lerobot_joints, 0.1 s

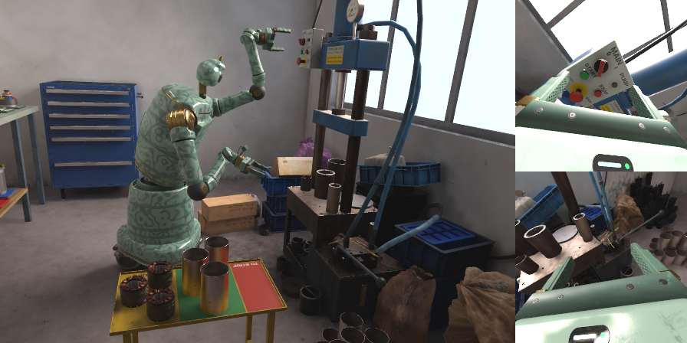R joints 43 14 -65 125 -13 -110 -83, 560 -61 654, 94 -12 -31, -12 -99 1, 102. L joints 135 5 -7 91 40 -140 -78, 613 306 1309, 94 35 0, 24 -64 73, 110. Torso joints 37. Base. Camera 647 -1732 1141, -7 96 -28, 99 9 5
{"right_j1.pos": 43.0, "right_j2.pos": 14.0, "right_j3.pos": -64.6, "right_j4.pos": 124.7, "right_j5.pos": -12.6, "right_j6.pos": -110.4, "right_j7.pos": -82.9, "right_grip.pos": 93, "left_j1.pos": 135.2, "left_j2.pos": 5.2, "left_j3.pos": -7.1, "left_j4.pos": 91.4, "left_j5.pos": 39.8, "left_j6.pos": -140.2, "left_j7.pos": -78.2, "left_grip.pos": 100, "t1.pos": 36.9, "forward.pos": 0.0, "left.pos": 0.0, "turn_left.pos": 0.0}

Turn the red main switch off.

{"done": true}
